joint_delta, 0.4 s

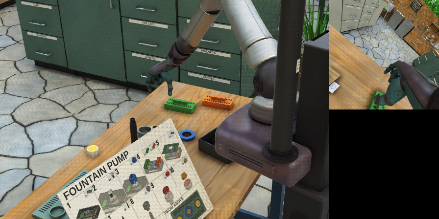R joints 25 57 5 84 62 21 -96, 644 -138 92, 0 0 -100, 95 31 0, 47, tips 15 5 125, 15 89 126, 6 44 75, -10 40 66, -22 39 60. Torso joints 743. Base. Camera -589 1086 1017, 61 -61 -50, -73 -68 -4

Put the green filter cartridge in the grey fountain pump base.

R557492516523500512451501t500500500i500500500m500500500r500500500l500500501
